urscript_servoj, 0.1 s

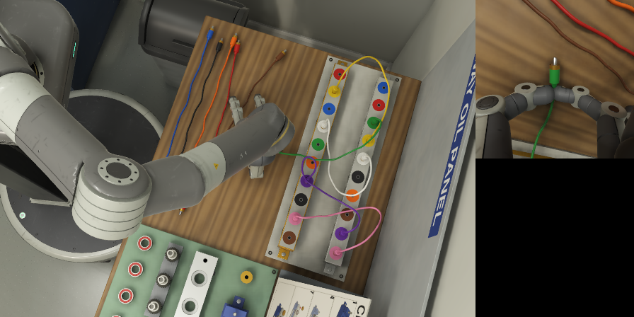R joints 44 69 51 106 131 -56 134, 541 -9 -4, -11 10 -99, -21 97 12, 0, tips 0 -12 157, 30 118 162, 0 7 160, -30 118 162. Torso joints 871. Base. Camera 543 -364 1408, -2 23 -97, 99 10 0
servoj([0.7736, 1.1987, 0.8826, 1.8552, 2.2806, -0.9820, 2.3335])
rq_move(255)
set_thumb([0.000, -0.012, 0.157])
set_index([0.030, 0.118, 0.162])
set_middle([0.000, 0.007, 0.160])
set_ring([-0.030, 0.118, 0.162])
set_torso([0.871])
set_base([0.000, 0.000, 0.0000])

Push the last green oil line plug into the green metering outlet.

servoj([0.7743, 1.2006, 0.8828, 1.8549, 2.2816, -0.9818, 2.3318])
rq_move(254)
set_thumb([0.000, -0.005, 0.153])
set_index([0.030, 0.110, 0.168])
set_middle([0.000, -0.008, 0.151])
set_ring([-0.030, 0.110, 0.169])
set_base([0.000, 0.000, -0.0004])
